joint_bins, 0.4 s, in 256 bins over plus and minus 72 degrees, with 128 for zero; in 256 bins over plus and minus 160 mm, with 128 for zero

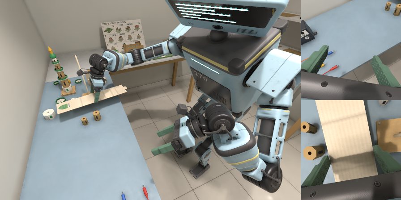R joints 88 42 -43 86 -127 92 29, 646 -340 89, 34 -1 -94, -2 -100 0, 89. L joints 61 30 -17 133 41 -87 -8, 534 168 190, 71 -42 -56, -66 -68 -32, 89. Torso joints 340. Base. Camera 705 402 626, -39 -65 -65, -86 51 0

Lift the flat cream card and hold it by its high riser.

129 124 128 129 126 134 141 200 129 128 126 128 125 127 128 207 128 128 128 128
